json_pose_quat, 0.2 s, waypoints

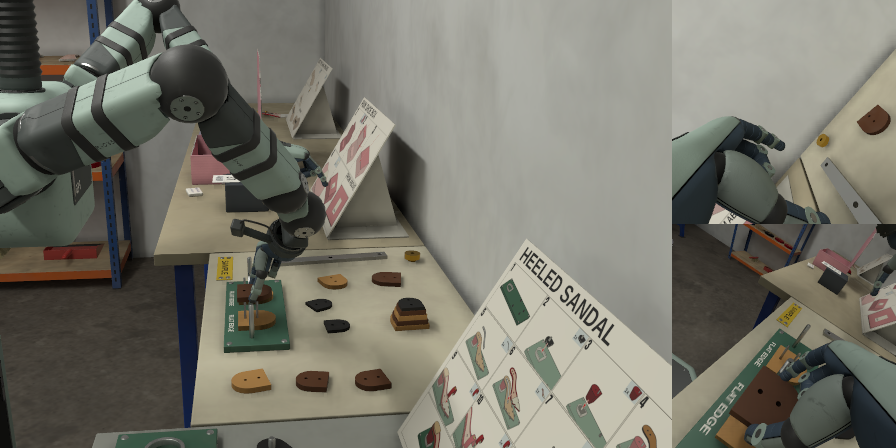R 401 -55 74, -36 2 -93, 0 100 2, 34, tips 13 7 104, 12 69 105, 5 38 53, -8 36 47. L 511 229 166, 33 1 -94, -94 -1 -33, 49, tips 13 2 104, 13 -81 105, 5 -36 62, -8 -34 55. Base. Camera 392 -1196 553, 12 94 -31, 99 -13 1
{"right": {"position": [0.401, -0.055, 0.074], "rotation": [0.183, 0.000, -0.983, -0.009], "gripper": 0.034, "thumb": [0.013, 0.007, 0.104], "index": [0.012, 0.069, 0.105], "middle": [0.005, 0.038, 0.053], "ring": [-0.008, 0.036, 0.047]}, "left": {"position": [0.511, 0.229, 0.166], "rotation": [0.123, -0.699, 0.694, -0.116], "gripper": 0.049, "thumb": [0.013, 0.002, 0.104], "index": [0.013, -0.081, 0.105], "middle": [0.005, -0.036, 0.062], "ring": [-0.008, -0.034, 0.055]}, "base": [0.000, 0.000, 0.000]}

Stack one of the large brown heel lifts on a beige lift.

{"right": {"position": [0.401, -0.055, 0.073], "rotation": [0.182, -0.001, -0.983, -0.005], "gripper": 0.019, "thumb": [0.013, 0.023, 0.103], "index": [0.014, 0.055, 0.103], "middle": [0.005, 0.037, 0.054], "ring": [-0.008, 0.035, 0.047]}, "left": {"position": [0.511, 0.230, 0.165], "thumb": [0.013, 0.003, 0.105]}}
